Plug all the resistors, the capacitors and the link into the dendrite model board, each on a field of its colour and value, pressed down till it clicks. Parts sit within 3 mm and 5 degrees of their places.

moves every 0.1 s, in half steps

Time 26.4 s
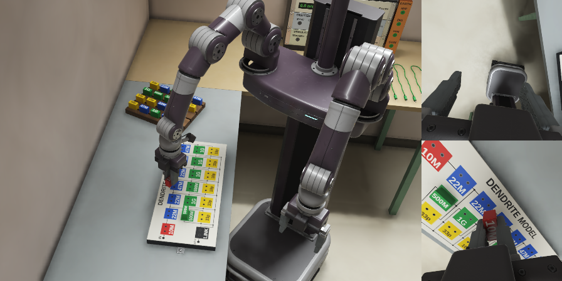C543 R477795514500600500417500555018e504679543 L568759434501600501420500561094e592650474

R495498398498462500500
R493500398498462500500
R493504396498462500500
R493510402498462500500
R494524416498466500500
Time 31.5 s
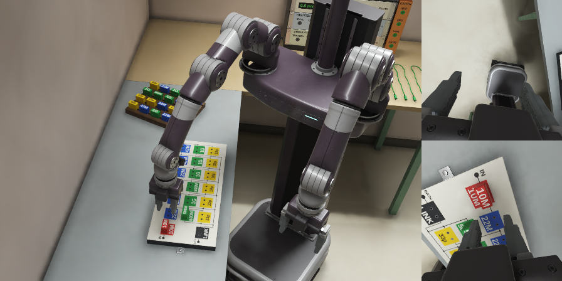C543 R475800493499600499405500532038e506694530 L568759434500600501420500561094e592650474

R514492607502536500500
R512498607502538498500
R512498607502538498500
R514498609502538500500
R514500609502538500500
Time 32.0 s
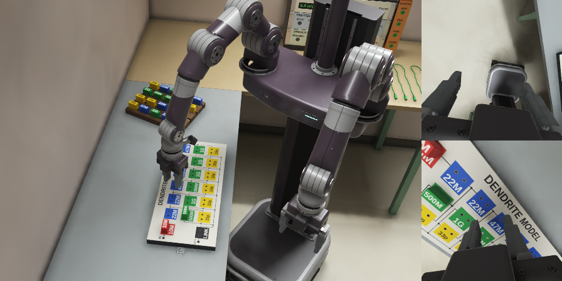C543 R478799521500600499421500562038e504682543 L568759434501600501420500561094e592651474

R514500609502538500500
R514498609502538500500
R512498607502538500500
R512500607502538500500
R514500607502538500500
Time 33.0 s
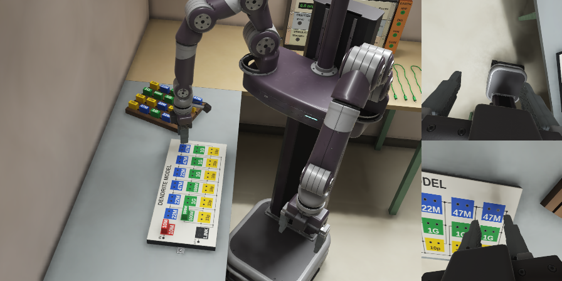C543 R485800575500600499476501597038e499674578 L568759435501600501420500561094e592651474

R514498607502538500500e507500582
R514500607502538500500
R514500609502538500500
R514498609502536500500
R514498607500536500500
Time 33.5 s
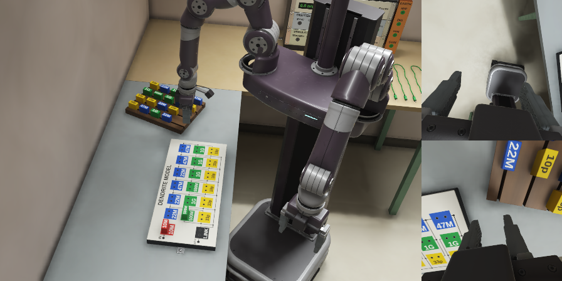C543 R489799607500600500514500599038e501674600 L568759435501600501420500561094e592651474

R514500607500538500500
R514500607502538500500
R513506599502536500500
R512512589502532500500
R508518566502522500500
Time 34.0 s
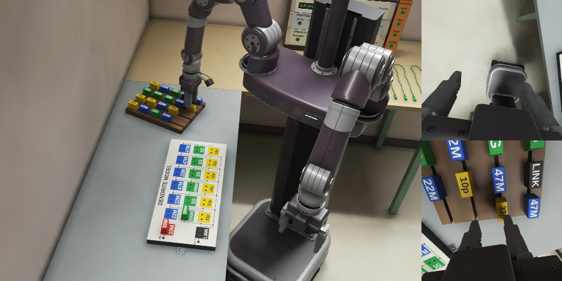C543 R492801632500600499544501590038e506677619 L568759435501600501420500561094e592651474

R506522540502512500500
R504518518
R503508506502502500500
hold
hold
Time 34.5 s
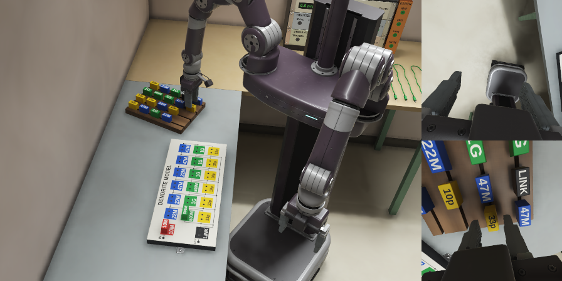C543 R492805635500600500547500588038e507681623 L568759435501600501420500561094e592651474

R504514500
R506530499
R504530500
R502520500
hold
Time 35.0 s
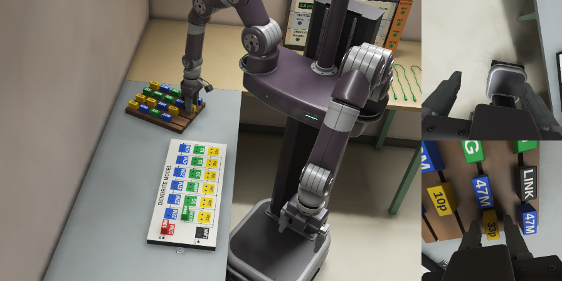C543 R493811635500600500547500588038e506686623 L568759435501600501420500561094e592651474

R502500500
hold
hold
R502498500500500500462
hold
hold
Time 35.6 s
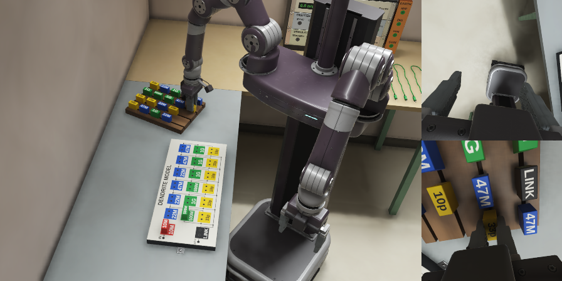C543 R493811635500600500547500588018e505686623 L568759435501600501420500561094e592651474

hold
R502488500
R502468500
R501446492500492500500e514454483 Le502500500
R504428478500478500500
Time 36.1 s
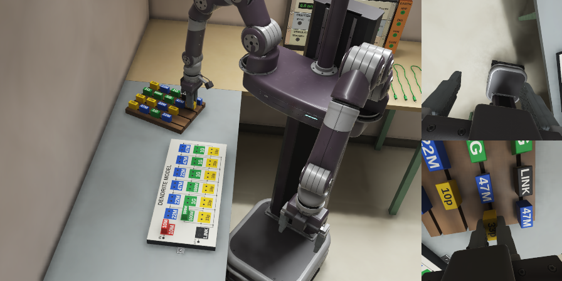C543 R492804634500600500545500589018e507680621 L568759435501600501420500561094e592651474

R508434451500468500500
R509458423500464500500
R509480405498462500500
R511494399498462498500
R513498396498462498500
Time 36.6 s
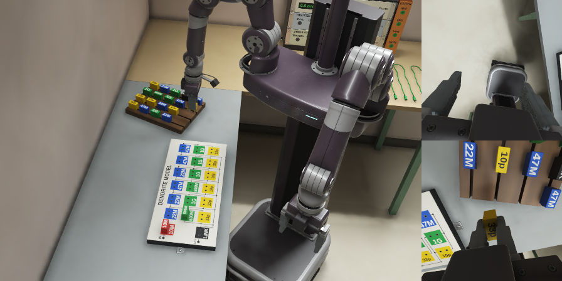C543 R494795614500600501515499599018e506669607 L568759435501600501420500561094e592651474

R513500396498462500500e476494430 Le502500500
R513500398498460500500e463494427 Le500502500
R511500401500462500500e462496419 Le500504500
R511498401500462500500e482498409
R511498399498462500500e500500408 L502498500
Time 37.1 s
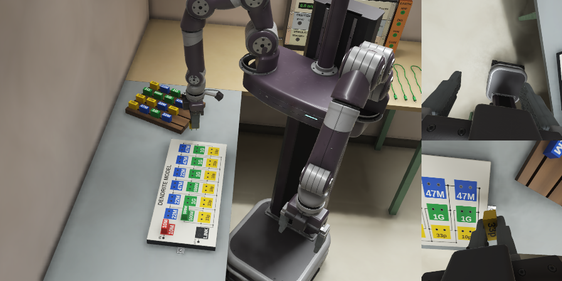C543 R496795589500600501483499599018e499668586 L568760435501600501420500561094e592651474

R511500401498462500500e512502411
R513500402498462500500e516502412
R511498403498462500500e510500409 Le500502500
R509498401498462500500e510500411
R509500399498460498500e510502409 Le500502498
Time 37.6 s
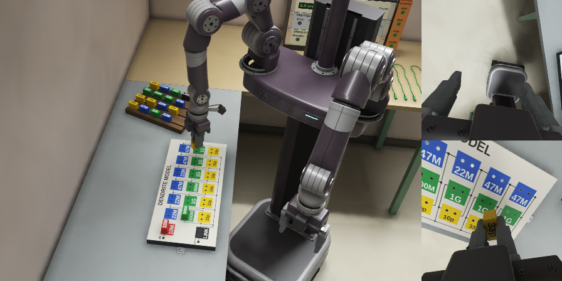C543 R499795559499600501447499585018e502668560 L568759435501600501420500561094e592651474

R507500399498462498500e512502413 Le500504500
R509500399498462500500
R509500401498462500500
R509498399500460500500
R511498399500462500500
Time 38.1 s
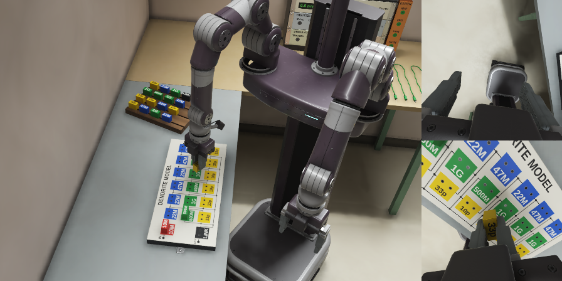C543 R500795532500600500421500561018e509669541 L568759434501600501420500561094e592651475

R511500399498462500500
R511500401498462498500
R511502399498462498500
R511506399498462500500
R510516409498462500500
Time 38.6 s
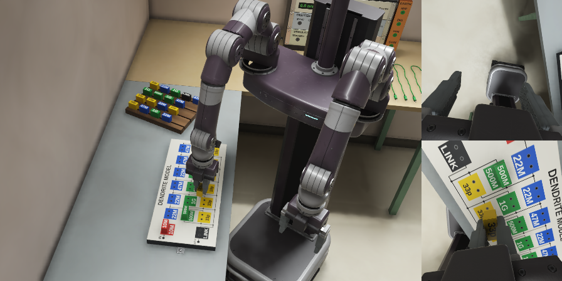C543 R502795504500600500405500530018e517674528 L568759434501600501420500561094e592651475

R507532427498466500500
R506540453498476500500
R504538480498486500500
R502526496
R500512502
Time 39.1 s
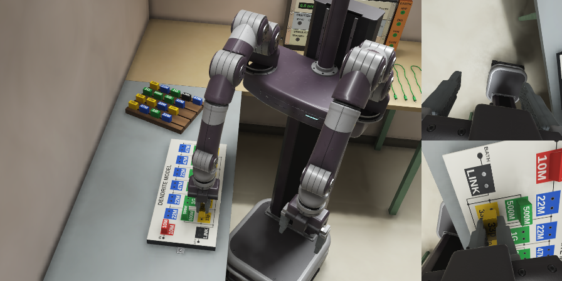C543 R503804493500600500401500511018e518685522 L568760434500600501420500561094e592651475

hold
hold
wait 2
R500500504
R498500504
hold
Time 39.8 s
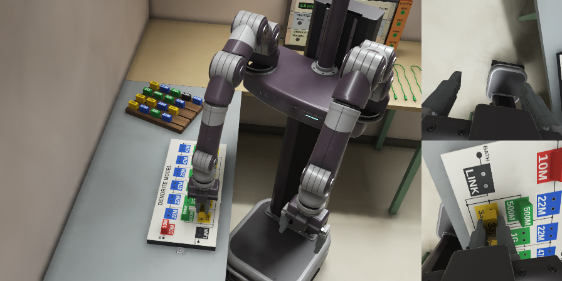C543 R503805493500600500401500512018e518686522 L568759434500600501420500561094e592651475

hold
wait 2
R502502504500498500500
R502506504
R500508502
R500508502
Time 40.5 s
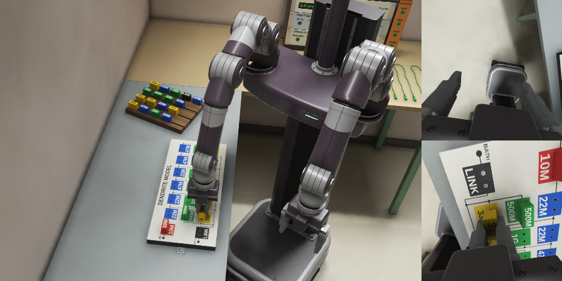C543 R503806494500600500401500511018e518687522 L568759434500600501420500561094e592651475

R500508502
R500510502
R500510500
R500510500
R500512502
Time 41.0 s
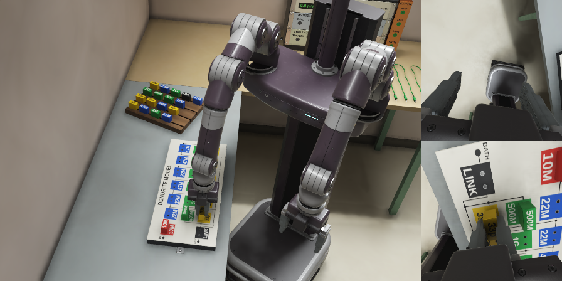C543 R503809494500600500401500511018e518689522 L568759434500600501420500561094e592651475

R500512502
R500514502
R500516502
R500520502
R500522502
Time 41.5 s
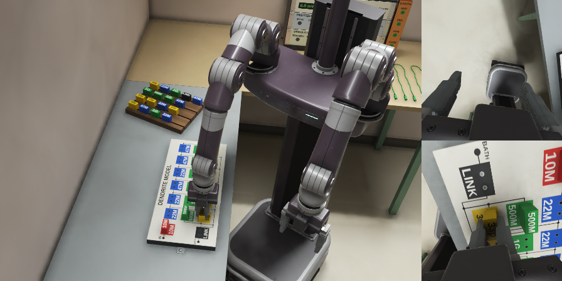C543 R503810494500600500401500511018e518691521 L569759435500600501420500561094e592651474

R500520502
R500524502
R500528502
R498500500
R500500500
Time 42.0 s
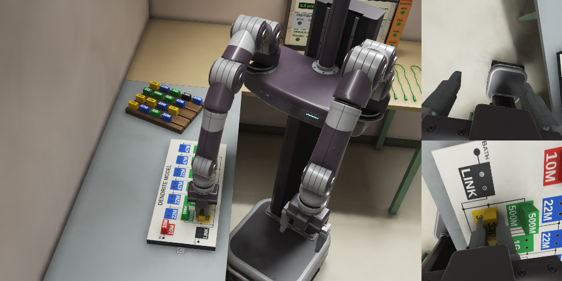C543 R503810494500600500401500511018e518692521 L569760435500600501420500561094e592651474

hold
hold
hold
hold
R500500500500500500520
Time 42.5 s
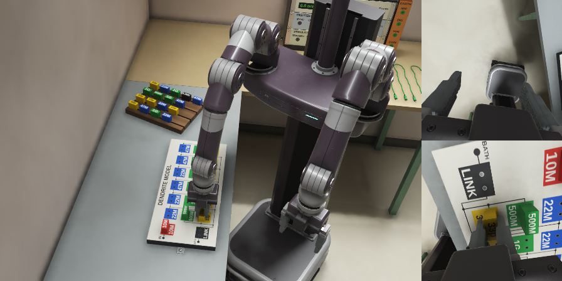C543 R503810494500600500401500511018e518691521 L568759434500600501420500561094e592651475

hold
hold
R502498502498500500500
hold
R500482504500502500500
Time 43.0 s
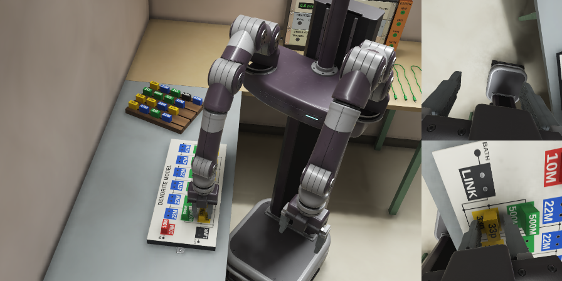C543 R503811494500600500401500511038e518691521 L568759434500600501420500561094e592651475

R500464504500504500500
R498450526500516500500
R497448558500528500500
R498460585500534500500
R497482601502538500500
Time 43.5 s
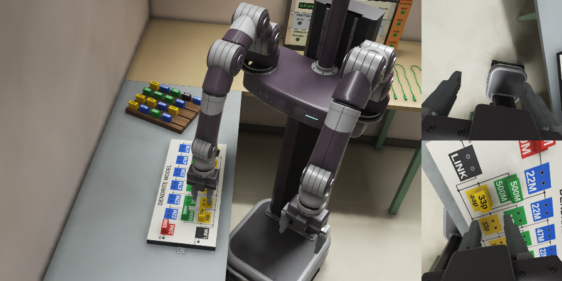C543 R503800504500600499404500528038e516678527 L568759434500600501420500561094e592651475

R496494607502538500500
R496498607500538500500
R498500605500538500500
R498500607502536500500e469494553
R498500607502536500500e469496561
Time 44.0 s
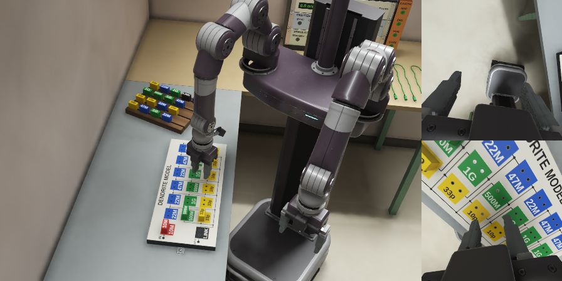C543 R502799530500600499418500557038e509673539 L568759434500600501420500561094e592651475

R498500607500538500500e468498563
R498500605500538500500
R498500607502538500500
R498500605502536500500
R498498607502536500500
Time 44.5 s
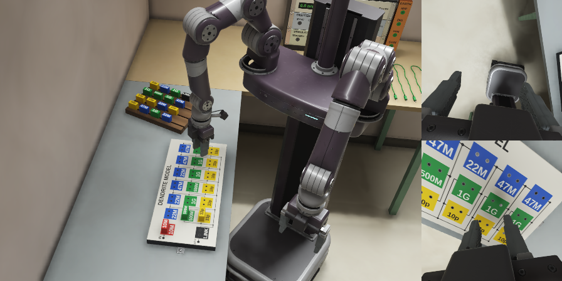C543 R501799558500600499442501582038e499673559 L568759434500600501420500561094e592651474

R498498607502538502500
R498500605502538502500
R498500605502538500500
R498500607502538500500
R498500605502538502500
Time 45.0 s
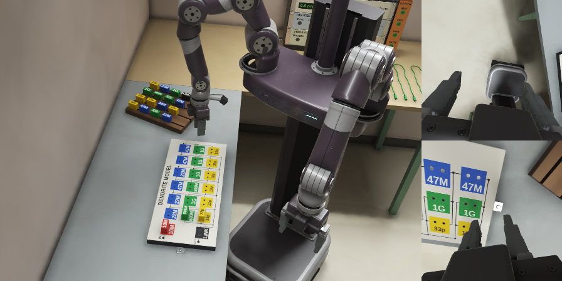C543 R500799589500600499477501597038e493673590 L568759434501600501420500561094e592651474

R496500605502538500500
R496500605502536500500
R496500605502536500500
R496498607502538500500
R496498607502538500500
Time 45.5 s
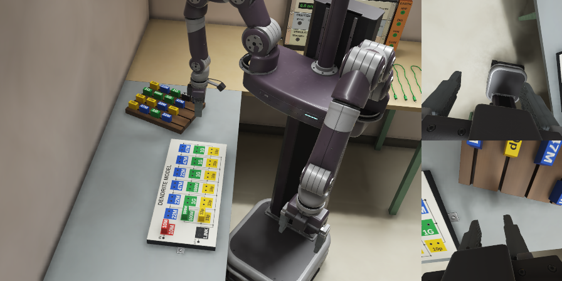C543 R500799617500600499512501599038e499673618 L568759434501600501420500561094e592651474

R496500605504536500500e540504559 Le500498500
R496502605502536500500e548512544 Le500496500
R495506595502534500500e538518537 Le500496500
R498512583502530502500e522524540 Le500496500
R499520558502522500500
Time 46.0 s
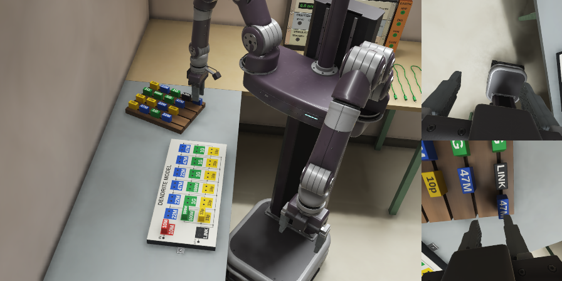C543 R499801643500600500543500590038e509676631 L568759435500600501420500561094e592651474

R497522532500512500500
R499516514
hold
hold
R502498500
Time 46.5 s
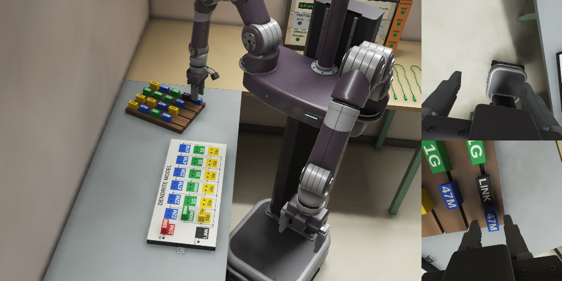C543 R499804647500600500547500588038e509680634 L568759435501600501420500561094e592651474

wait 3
L502500500
hold
hold
R504516498
R506532497
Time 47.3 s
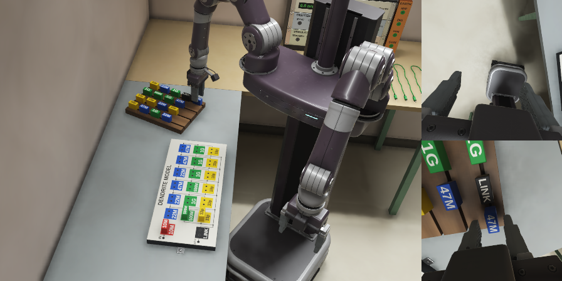C543 R499807647500600500547500588038e509681634 L568759435501600501420500561094e592651474

R506530497
R504520500
R502510500
hold
hold
hold
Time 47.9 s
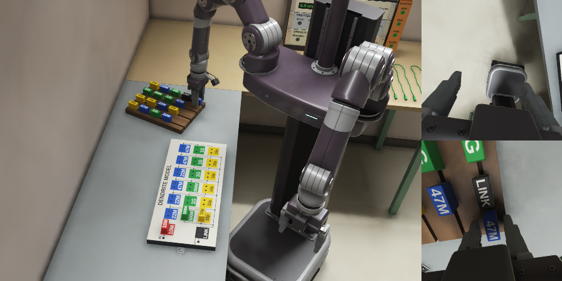C543 R499811647500600500547500588038e508686635 L568759435501600501420500561094e592651474

R502498500500502500462
hold
hold
hold
R502488500
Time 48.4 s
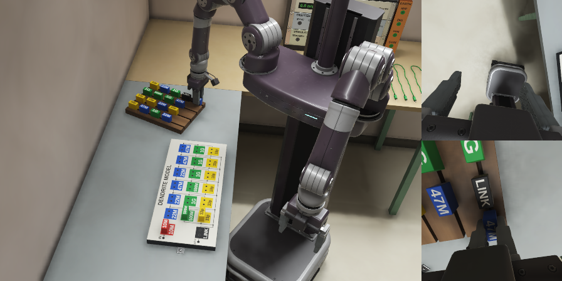C543 R499811647500600500548500588018e508686635 L568759435501600501420500561094e592651474

R502468500
R501448494500490500500
R498432482500476500500
R497436462500468500500
R492456438500464500500
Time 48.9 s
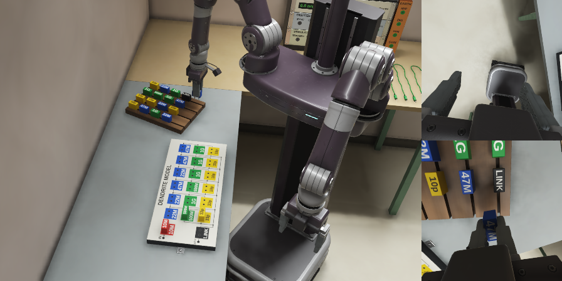C543 R498797641500600501532499595018e509673630 L568759435501600501420500561094e592651474

R489476423498462500500
R488490417498462500500e483488441 Le500498500
R490498415498462500500e490498433 Le498498500
R488498415500462500500e497502426 Le500498500
R488498415500462500500e499500426
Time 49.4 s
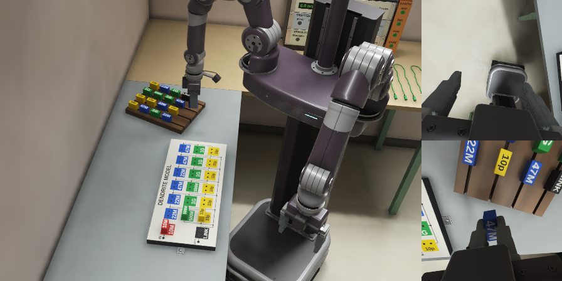C543 R494795619500600501497499600018e505669614 L568760435501600501420500561094e592651474

R488498415498462500500e497502428 Le502500502
R490500413498462500500e488498433
R490500415498462500500e484498433
R486500417500462500500e490498433
R486498417500462498500e496500430
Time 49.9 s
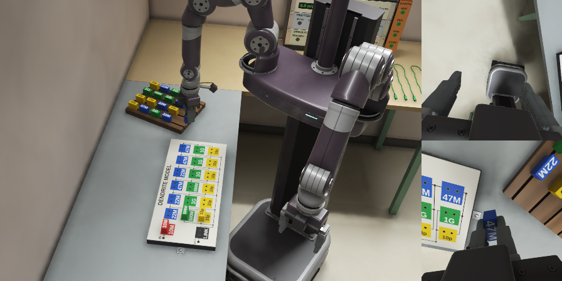C543 R490795596500600500463500593018e501669595 L568760434501600501420500561094e592651474

R486498415500462500500e500500430
R488498415498464500500e498500432
R490498415498462500500e498502434
R490500415500462500500e504504435
R486498413500462500500e508506437 Le500500502
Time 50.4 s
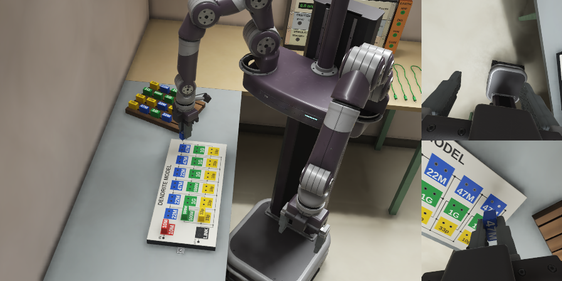C543 R487795573500600501433499574018e501670577 L568760434501600501420500561094e592651474

R486498413498462500500
R488498415498462500500
R488500415498462500500
R488500415498462498500
R488500415498464500500
